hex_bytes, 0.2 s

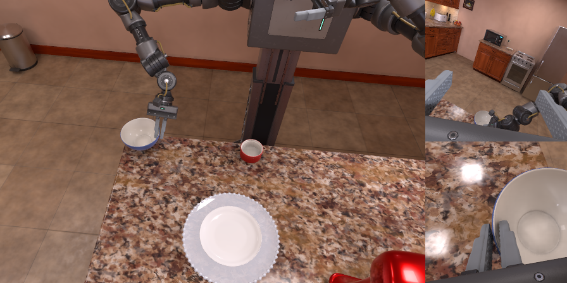R -168 876 752, -15 77 -62, -99 -16 4, 11. L 213 347 756, -97 7 -23, -24 -12 96, 110. Camera 956, 3 77 64, 100 -4 0

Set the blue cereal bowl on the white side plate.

95E77476582E8107D0FEB800801800800800800000
